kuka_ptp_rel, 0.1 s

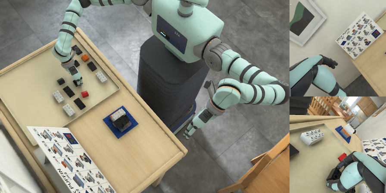R joints 54 62 -59 87 127 -65 -44, 493 -233 872, 0 0 -100, 15 99 0, 17, tips 13 17 105, 13 57 106, 5 36 62. L joints 11 107 30 109 132 -100 60, 399 395 1253, 0 0 -100, -100 0 0, 81, tips 13 10 103, 18 -89 104, 3 -90 105. Torso joints 274. Base. Camera 876 514 2324, -36 -28 -89, -72 69 7

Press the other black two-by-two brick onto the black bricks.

R: PTP_REL {A1 0.51, A2 0.61, A3 0.15, A4 0.71, A5 0.37, A6 -0.47, A7 0.79}
R: GRIP(1.8)
L: PTP_REL {A1 0.01, A2 -0.04, A3 0.03, A4 0.01, A5 0.00, A6 -0.06, A7 0.03}
